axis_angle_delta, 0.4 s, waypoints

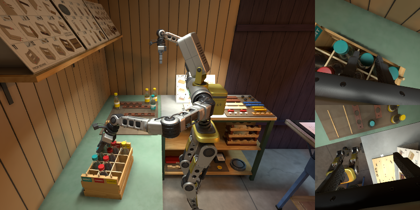R 301 -356 507, 0 0 -100, 0 -100 0, 110. L 642 346 182, 56 10 -83, 18 -98 0, 37. Base. Camera 307 1089 826, 1 -89 -45, -100 -1 0

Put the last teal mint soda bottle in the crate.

right position: 0.0 0.0 0.0
left position: -1.2 -4.6 4.4; rotation: -0.01 -0.01 -1.00 4.7; gripper: 6.6
base: 0.0 0.0 0.0
